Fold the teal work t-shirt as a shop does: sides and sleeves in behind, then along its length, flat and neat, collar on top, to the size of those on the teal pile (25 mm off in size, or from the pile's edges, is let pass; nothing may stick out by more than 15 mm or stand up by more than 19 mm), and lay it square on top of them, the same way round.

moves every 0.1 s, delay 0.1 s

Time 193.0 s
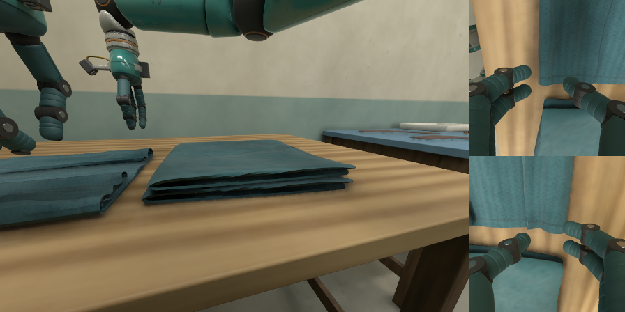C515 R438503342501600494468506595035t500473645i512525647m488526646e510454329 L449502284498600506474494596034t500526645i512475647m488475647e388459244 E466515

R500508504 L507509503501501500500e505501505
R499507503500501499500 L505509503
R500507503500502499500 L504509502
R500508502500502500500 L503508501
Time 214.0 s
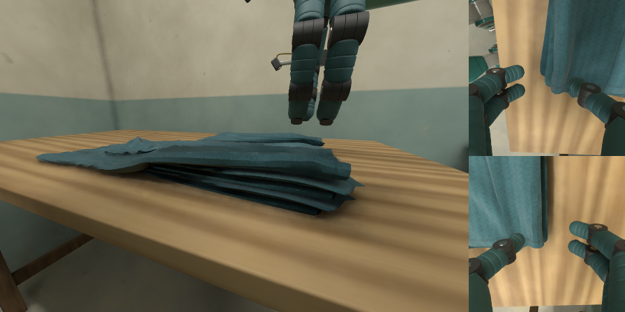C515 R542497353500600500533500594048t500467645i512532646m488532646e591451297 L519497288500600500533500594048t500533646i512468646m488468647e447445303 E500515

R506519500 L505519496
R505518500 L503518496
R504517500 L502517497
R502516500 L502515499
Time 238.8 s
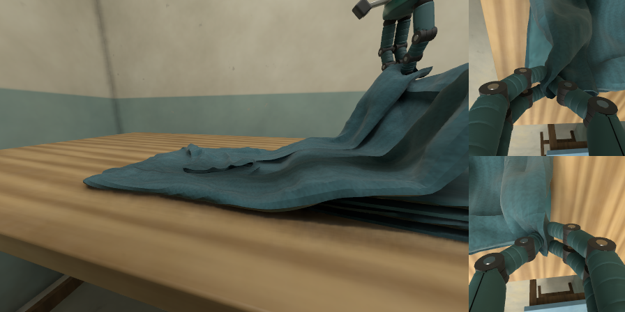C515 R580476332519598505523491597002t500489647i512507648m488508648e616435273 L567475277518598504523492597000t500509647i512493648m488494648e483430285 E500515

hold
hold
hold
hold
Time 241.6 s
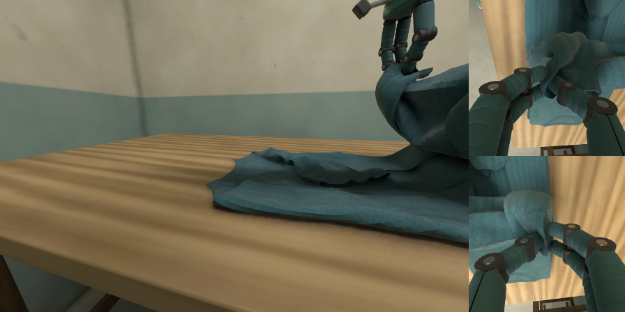C515 R581476332519598505523491597002t500489647i512507648m488508648e618435272 L567476277518598504523492597000t500509647i512493648m488494648e485430284 E500515

B509532500
B508529499
B507527499
B506524500
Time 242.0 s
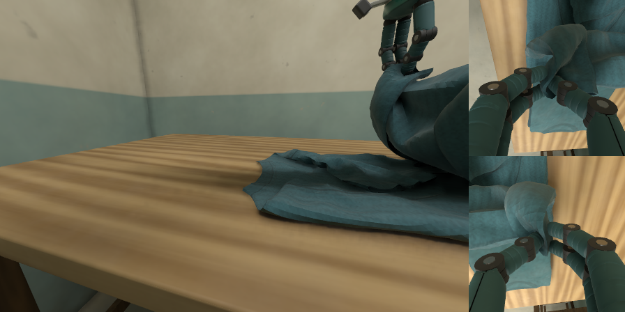C515 R581476332519598505523491597002t500489647i512507648m488508648e617435273 L567476277518598504523492597000t500509647i512493648m488494648e485430284 E500515

B506521500
B505517500
B504513500
B502510500
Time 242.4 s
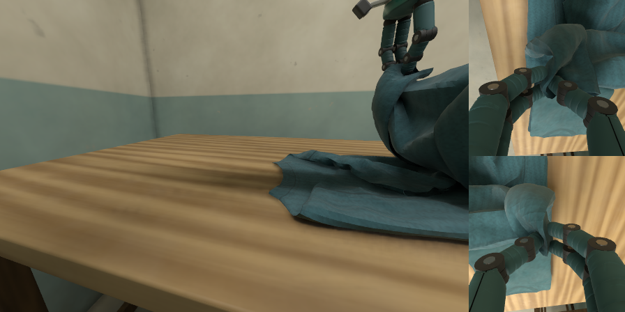C515 R581476332519598505523491597002t500489647i512507648m488508648e617435273 L567476277519598504523492597000t500509647i512493648m488494648e484430284 E500515

B501506500
hold
hold
hold
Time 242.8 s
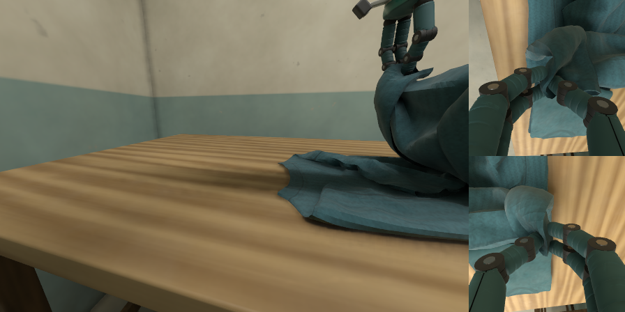C515 R581476332519598505523491597002t500489647i512507648m488508648e616435273 L567476276519598504523492597000t500509647i512493648m488494648e484430285 E500515

hold
E488499
E463495
E435491
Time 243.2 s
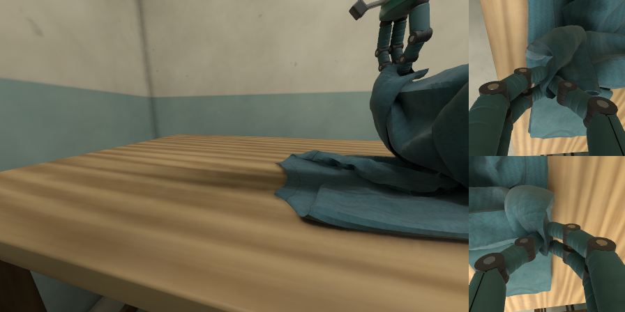C515 R578476334519598505520491597002t500489647i512507648m488508648e614435276 L565476278518598504521492597000t500509647i512493648m488494648e482430284 E499515

E421489
E428490
E453494
hold
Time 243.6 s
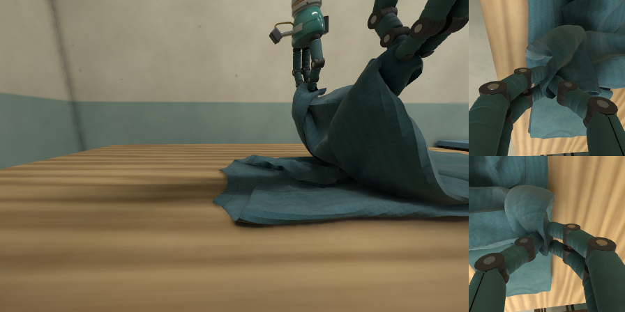C513 R540477352517598511490491599002t500489647i512507648m488508648e593436308 L545477296516598510491492599000t500509647i512493648m488494648e464432276 E481512

hold
hold
hold
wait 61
R497503500500500499500 L497503500500500498500
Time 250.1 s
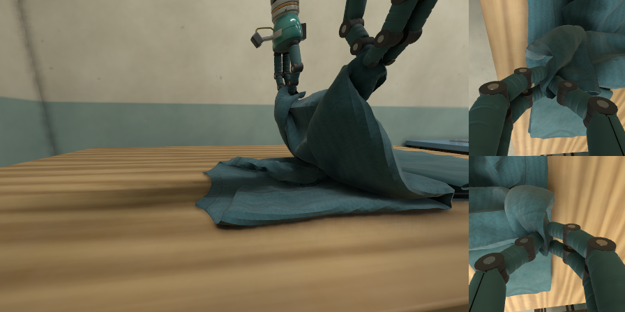C513 R534477354516598511485491598002t500489647i512507648m488508648e588437313 L542477298516598510486492599000t500509647i512493648m488494648e461432274 E478512

R493507499500500497500 L493507499500500497500
R490510499500500496500 L490510499500500496500
R490510498500500495500 L489511499500500495500
R490511498500500495500 L488511498500500495500
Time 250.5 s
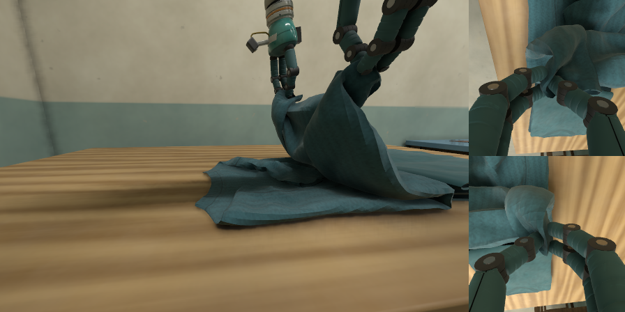C513 R531480354520597511485492598002t500489647i512507648m488508648e585437314 L539480297520597511485492599000t500509647i512493648m488494648e456433276 E478512

R489512499500500495500 L488512498500500495500
R487514499500500494500e482497506 L487514498500500494500
R487515498500500493500e480494505 L487515498499501493500
R486514498500500493500e477496506 L486515499499501493500
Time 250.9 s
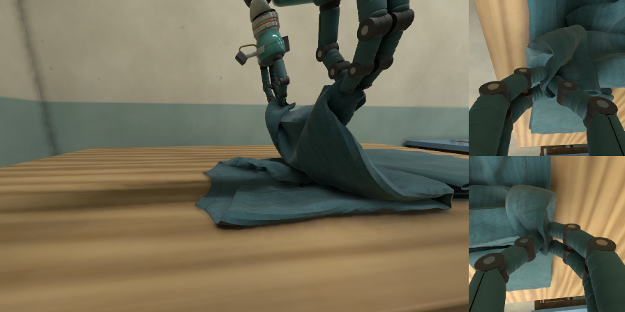C513 R526485353528595511484493598002t500489647i512507648m488508648e578437317 L534485297528595511484493598000t500509647i512493648m488494648e445438278 E478512

R486515498500500493500e476497506 L486516498500500493500
R486516498500500493500e474496505 L485516498500500493500
R486516498500501493500e473494503 L485516498499501492500
R486517498500501492500e470495503 L485517498499501492500
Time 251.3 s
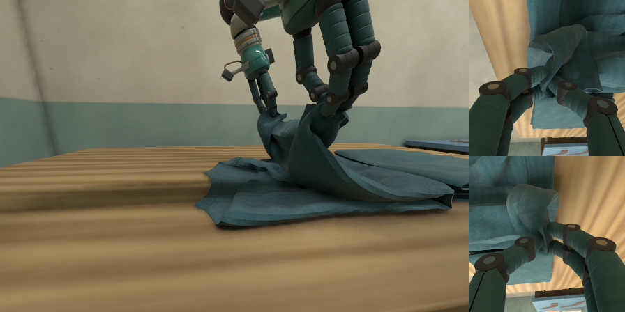C513 R521492352538592511484495599002t500489647i512507647m488508648e568435319 L528492296538592511484495599000t500509647i512493648m488494648e433445280 E478512

R486516499500500492500e472501504 L486516498500500492500
R487516498500500493500e472501503 L487516498500500492500
R488516498500500493500e471499501 L487517499500501492500
R488514499501500493500e472502501 L487515499500501493500
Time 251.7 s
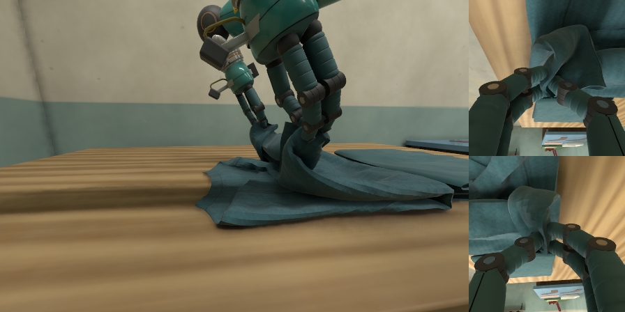C513 R515499351549586510484497599002t500489647i512507647m488508648e555434321 L522499295549586510484497599000t500509647i512493648m488494648e420454279 E478512

R489515499500501493500e474508502 L488514499500501493500
R490514499500501493500e476510502 L489514499500501493500
R491512499500500494500e475506500 L490513499500501494500
R492512499500500494500e477504498 L491511499500501494500
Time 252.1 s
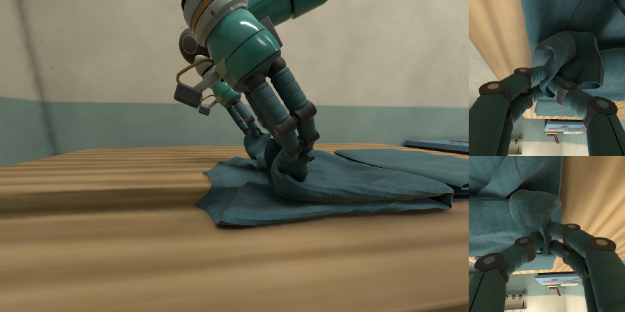C513 R510505351558581510485498599002t500489647i512507647m488508648e544437321 L517505295558581510485499599000t500509647i512493648m488494648e410463276 E478512

R493511499500501495500e479503497 L492510498500500495500
R493509499500501496500e483505498 L494509499500500495500
R494507499500500497500 L495508499500501496500
R497505500500500498500 L497505500
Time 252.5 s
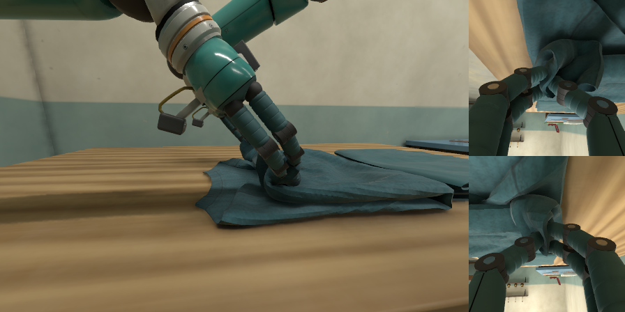C513 R507510351565576510486500599002t500489647i512507647m488508648e534438320 L514510295565576510485499599000t500509647i512493648m488494648e403470272 E478512

hold
hold
hold
hold
hold
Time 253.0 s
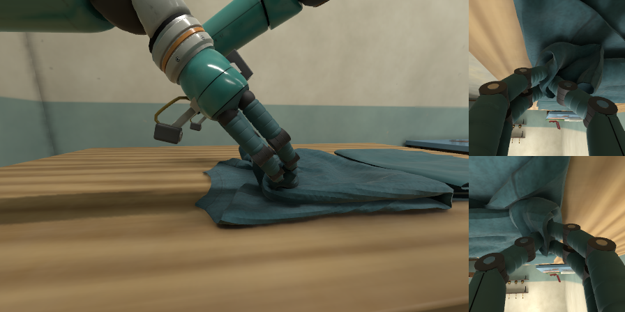C513 R506511351566575510486500599002t500489647i512507647m488508648e533440320 L513511295566574509486500599000t500509647i512493648m488494648e402472272 E478512

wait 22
R498499500500500499500 L498499499500500499500
R496499500500500498500 L496499499500500498500
R494499499501500497500 L494499499500500497500
R493499500501500496500 L493499498500500496500
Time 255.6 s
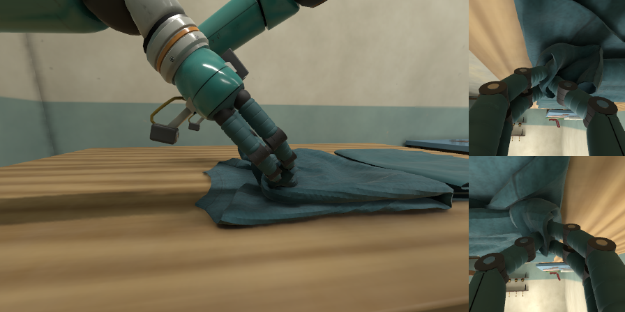C513 R505510350567573510486500599002t500489647i512507647m488508648e531440320 L512510294568573510486500599000t500509647i512493648m488494648e401472271 E478512

R492499500501500496500 L492499497500500496500
R492498500500500496500 L492498498500500496500
R492498500500500496500 L492498498501500496500
R492499499501500496500e484501494 L492499498501500497500
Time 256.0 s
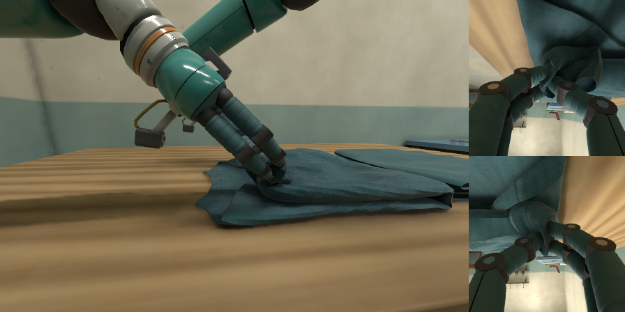C513 R502510350572569510486500599002t500489647i512507647m488508648e525442319 L508510294572569510486500599000t500509647i512493648m488494648e396475267 E478512

R492499499501500497500e483499493 L492498498500500497500
R492498500501500497500e485500493 L493498498500500496500
R493499500500500497500 L494499498500500497500
R495498501 L495499499500500498500
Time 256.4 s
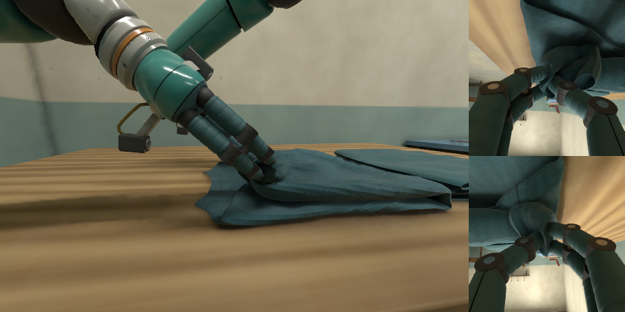C513 R499509350575565511486500599002t500489647i512507647m488508648e519443316 L505509293575565511486500599000t500509647i512493648m488494648e391477263 E478512

R498500500500500499500
hold
R500500500
hold
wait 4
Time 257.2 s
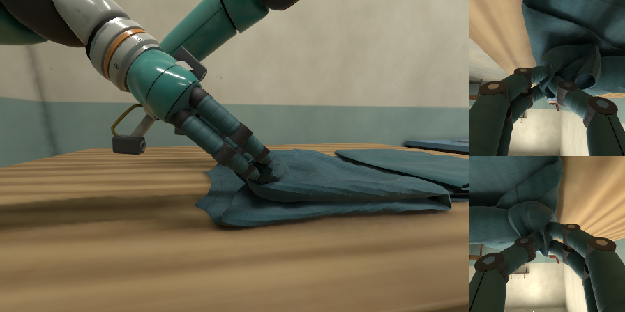C513 R498509350576564511486500599002t500489647i512507647m488508648e516444315 L504509292576564510486501599000t500509647i512493648m488494648e390478262 E478512

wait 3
Rt500516492i500489495m500488494 Lt500485492i500512494m500512494
Rt500505496i500499498m500498497 Lt500496496i500501497m500501497
Rt500488498i500515499m500514499 Lt500513499i500485499m500484499
Rt500479499i500522499m500522499 Lt500522499i500477499m500478499
Rt500478500i500522500m500523500 Lt500524500i500476500m500477500
Rt500487500i500513500m500514500 Lt500514500i500486500
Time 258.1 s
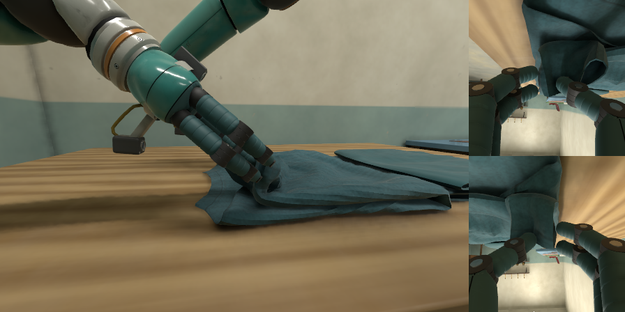C513 R498509350576564511486500599030t500476646i512522647m488522647e516444315 L504509292576564510486501599028t500524645i512478647m488479647e390477262 E478512

Rt500496500m500506500 Lt500505500m500493500
Rm500501500 Li500499500
hold
R499500501 L499500499501500500500
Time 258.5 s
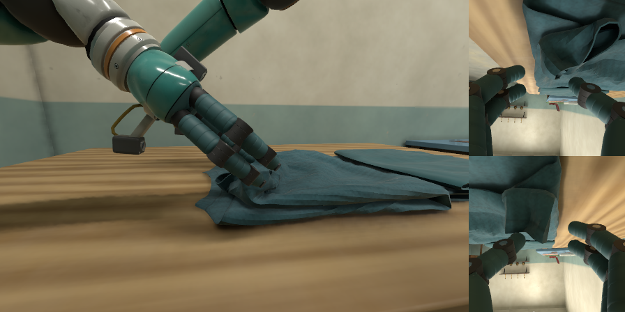C513 R498509350576564511486500599046t500468646i512531647m488531647e516444315 L504509292576564510486501599046t500533645i512469647m488469647e390477262 E478512

R497499501500499501500 L498500499
R495499500 L496500499500500501500
R494499500500500502500 L494499499500500502500
R493498500500500503500 L493497498500500503500
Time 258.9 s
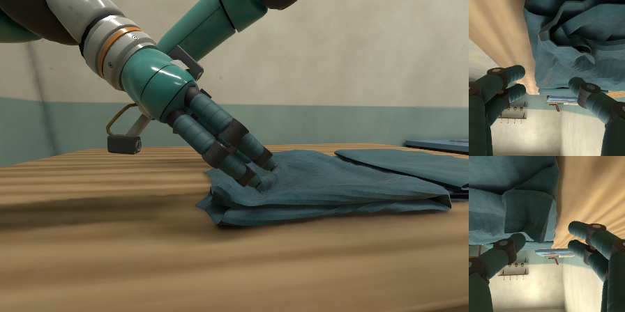C513 R496509351575565511485500599046t500468646i512531647m488531647e516444315 L503509292575565511486500599046t500533645i512469647m488469647e389477261 E478512

R491497499499500504500 L492496498499500504500
R491496499499500505500 L491496498499500505500
R491495500499500506500 L491495498499500506500
R491494500499500507500 L492494498499500507500
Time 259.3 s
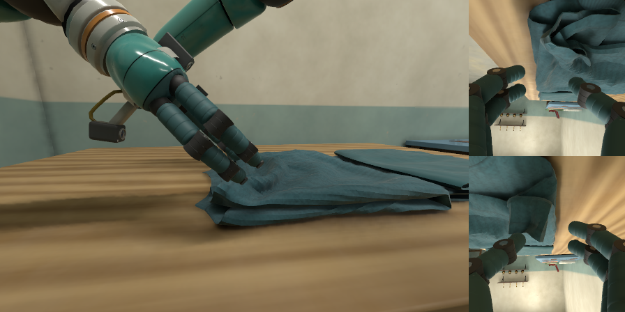C513 R492507350571570511485500599046t500468646i512531647m488531647e515443315 L499507291571570510486500599046t500533645i512469647m488469647e388474260 E478512

R492493499499500508500 L492493499499500508500
R494492499499500509500 L493492499499500509500
R495492500499500509500 L494492499498500510500
R495492500499500510500 L496492500498500510500
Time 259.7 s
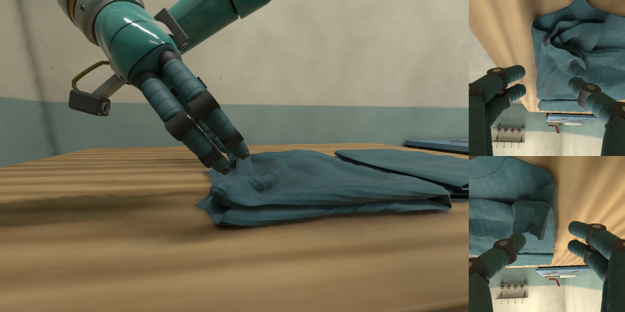C513 R489504350561578509485500599046t500468646i512531647m488531647e518440315 L496504290562578509486500599046t500533645i512469647m488469647e389467262 E478512

R496492500498500509500 L497492500499500509500
R498493500499500508500 L497493500499500508500
R498495500499500506500 L497494500499500506500
R499497500
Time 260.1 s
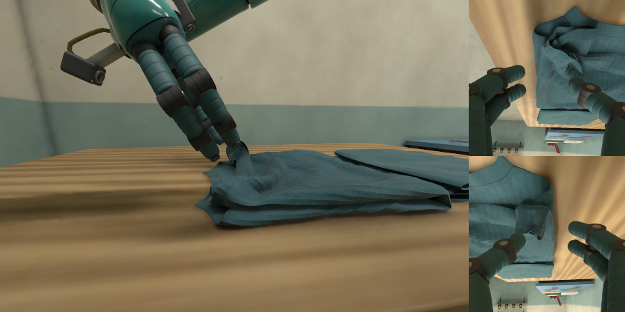C513 R487501350552585508485500599046t500468646i512531647m488531647e524436316 L494502290552585508486500599046t500533645i512469647m488469647e393460265 E478512

L500499499500500501500
hold
hold
R502498500502504503500t500494500i500506500m500506500 L502498503498496502500t500506500i500494500m500494500
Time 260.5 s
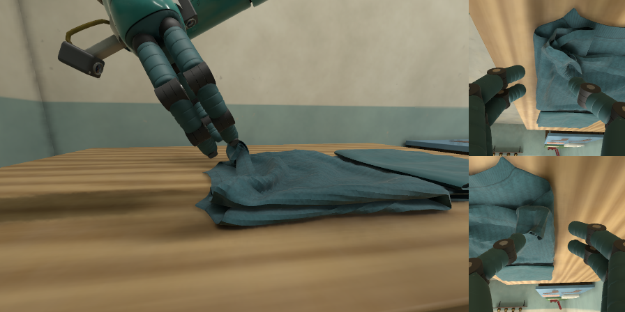C513 R487501350550587508485500599046t500468646i512531647m488531647e525436316 L494501290549587507486500599046t500533645i512469647m488469647e394458265 E478512

R503496499503509506500t500486500i500514500m500514500 L504496505496492504500t500514500i500486500m500486500
R505495499503510507500t500484500i500516500m500516500 L505495506495490505500t500515500i500485500m500484500
R505495500503510506500t500489500 L504495507495489506500i500489500m500489500
R504495499503511506500e513492500 L504496508496489506500
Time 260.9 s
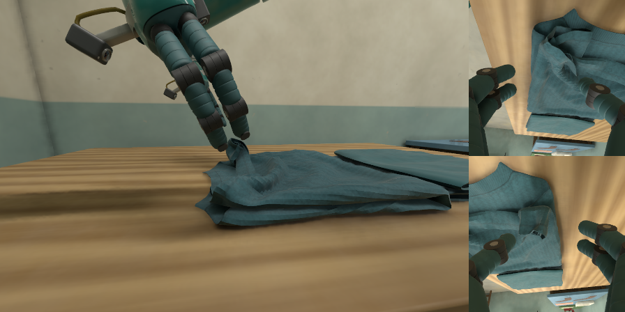C513 R488499349543590506497495600073t500454646i512544647m488544647e529434317 L495499292543590507474505596072t500546646i512456647m488456647e398455267 E478512

R504496499503512507500e515492500 L504496508496489506500
R506496499503512507500e517492500 L504496508496488505500
R506496499503513507500 L505496508496487506500
R506496499502513507500 L505496508496487506500e519485506
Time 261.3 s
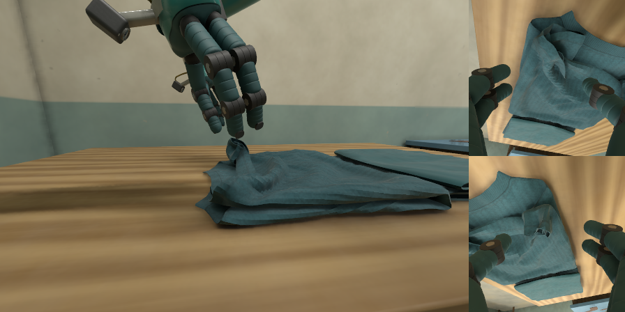C513 R490497349535594503516491598079t500452646i512547647m488548647e536430317 L497497296534594508457508590078t500548645i512453647m488453647e404449271 E478512

R505496499502513507500 L506496509496487506500e519484505
R506496499502513507500 L505497510497486506500
R507497499501514507500 L505497510497486506500
R507497499501515507500 L506497510498486506500
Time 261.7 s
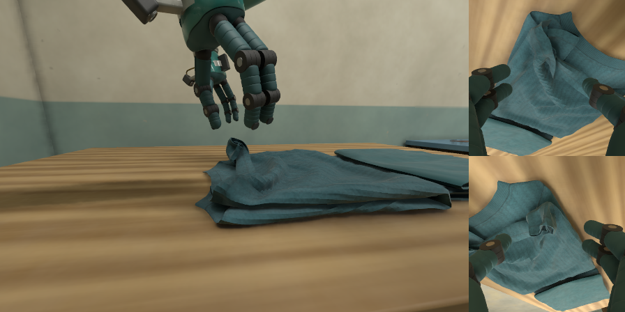C513 R492495349525597499537491593079t500452646i512548647m488548647e544428317 L499496299523597508439508579078t500548645i512453647m488453647e413443273 E478512

R506497499501515507500 L506497510498485506500
R506497498500514507500 L506498511498485507500
R507498498500515506500 L506498511499485507500
R508499499500515506500 L506499511500485506500
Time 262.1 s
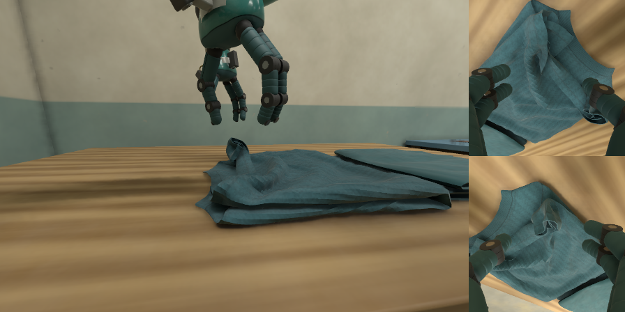C513 R495494348514599495557496582079t500452646i512548647m488548647e552427318 L501495304512599508422504563078t500548645i512453647m488453647e423438275 E478512

R508499499499515506500 L506499511500485506500
R507499498498515506500e518498497 L506500511500485506500
R507499498498515506500 L506500511500485506500
R507500499498515506500 L506500511501485506500
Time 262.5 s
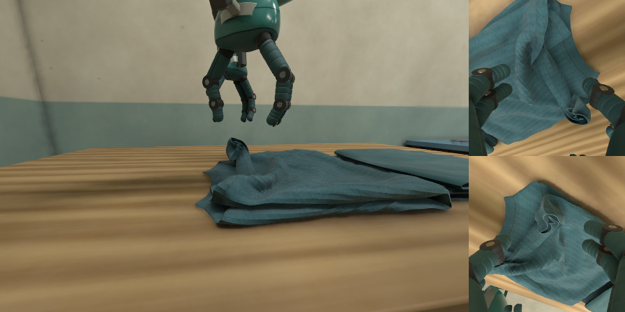C513 R498494347503600492575503566079t500452646i512548647m488548647e560427317 L504495309501600509410497543078t500548645i512453647m488453647e433435276 E478512

R507501499498514505500 L506501511502486506500
R507501498497514505500 L505502511502486506500
R507502498497514505500 L505503511502486505500
R507503498497514505500 L506504511503487505500
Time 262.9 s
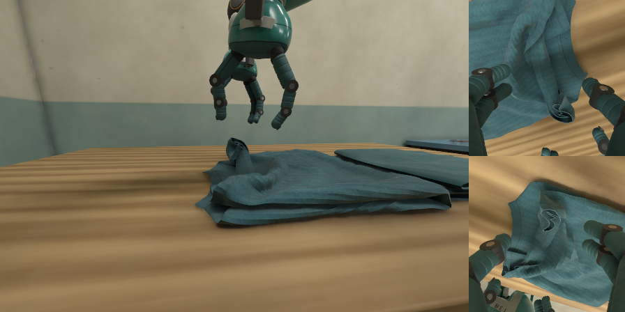C513 R501494346493599488587512548079t500452646i512548647m488548647e568428316 L506495314490599509403488522078t500548645i512453647m488453647e443434277 E478512

R506504499497513504500 L506504511503487505500
R506505498496512504500 L505505510503488505500
R506506498496512504500 L504507509503489505500
R505507499496511503500e511502497 L504510509503489504500
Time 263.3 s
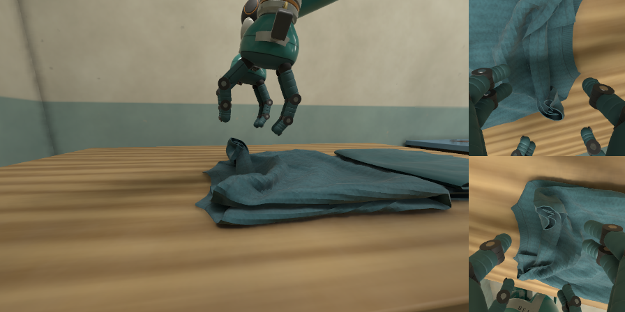C513 R503496346484598485593520530079t500452646i512548647m488548647e575429315 L508498318480598510402480503078t500548645i512453647m488453647e453435277 E478512

R504509499497510503500e509502498 L503512508503490503500
R501512499497508503500e506504500 L501514506503493503500
R500515499498505502500 L499517505502495502500
R498517499499503501500 L498519503501497501500
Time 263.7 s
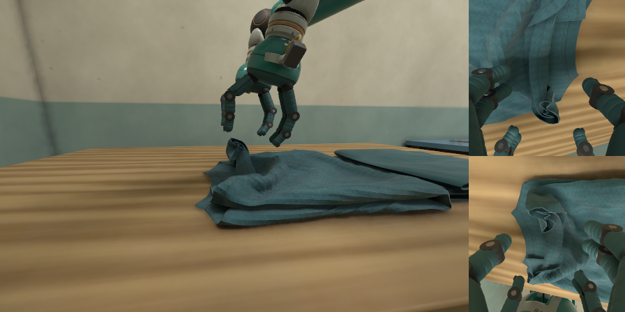C513 R504501345477596483596525515079t500452646i512548647m488548647e579431314 L509504321474596510404475489078t500548645i512453647m488453647e460438277 E478512

R497516499 L496517501501498501500
R498510499 L497511499
hold
L500500500
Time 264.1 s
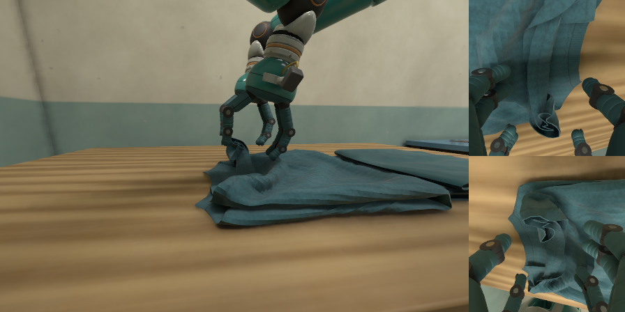C513 R503506345477596483596526513079t500452646i512548647m488548647e579433315 L508510322472595511404474486078t500548645i512453647m488453647e461442278 E478512

R500500500
R499501500 L500501500
R498504500499500500500 L499505500
R496506500 L498509500499500500500
R495507500 L496510499
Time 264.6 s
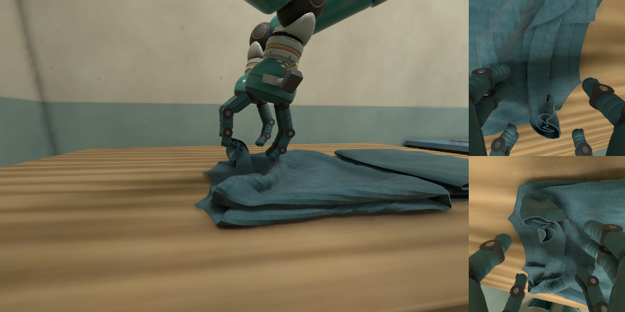C513 R503506345477596483596526513079t500452646i512548647m488548647e578434316 L508510322472596511404474486078t500548645i512453647m488453647e460442278 E478512

R494507499 L495509499
R492506499 L494508499500500499500
R491504499 L493507499
R490503500 L491506498
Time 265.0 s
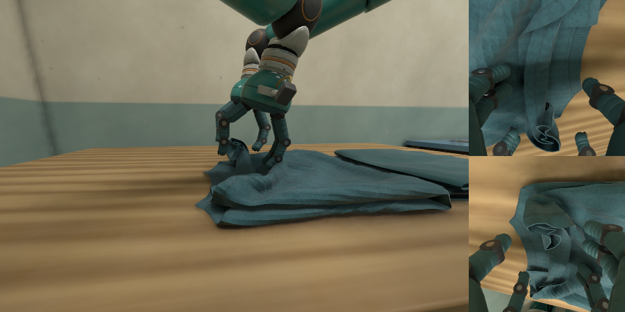C513 R500510344477596482596526513079t500452646i512548647m488548647e576435317 L506514321473596510404474486078t500548645i512453647m488453647e458444279 E478512

R490502500 L490505497
R489502499 L489503497
R489502499 L488501496
R489502499 L488500496
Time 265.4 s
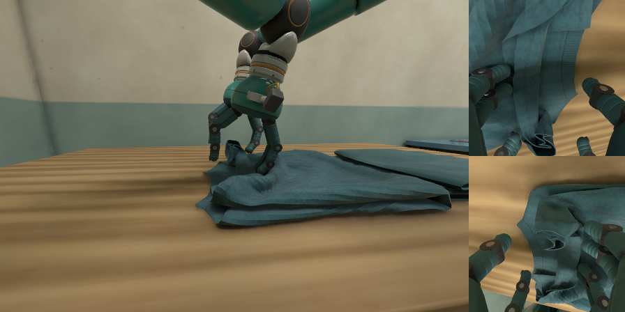C513 R496511344477596482596526513079t500452646i512548647m488548647e572435318 L501517320473596510404475486078t500548645i512453647m488453647e453444280 E478512

R489501499 L488500496
R489501499 L487500496
R488501500e488498502 L487500495
R488501500e488497501 L488500495
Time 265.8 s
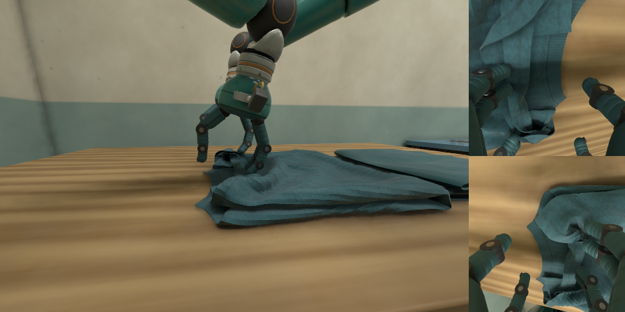C513 R491511344477596482596526513079t500452646i512548647m488548647e568435320 L496517318473596510404475486078t500548645i512453647m488453647e447442280 E478512

R488501499 L488500495
R489503500 L488500495
R488503500 L488499495
R488503500 L489499494499500500500
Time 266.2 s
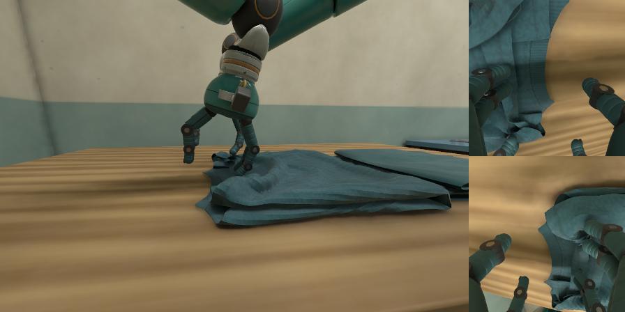C513 R486512344477596482596526513079t500452646i512548647m488548647e563435320 L491516316473596510404475486078t500548645i512453647m488453647e442440279 E478512

R488503500 L489499493
R489502500 L489499493
R489502500 L489499493
R489501500 L489499494
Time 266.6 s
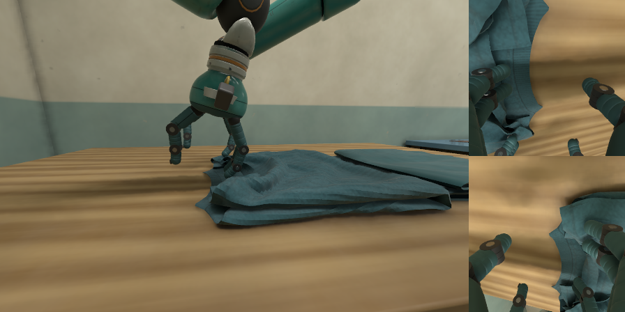C513 R481513343477596482596526513079t500452646i512548647m488548647e558436321 L486516314473596510404475486078t500548645i512453647m488453647e436439278 E478512

R489501500 L489499494
R489500500 L489498494
R489500500 L489498494
R490500500 L490497495
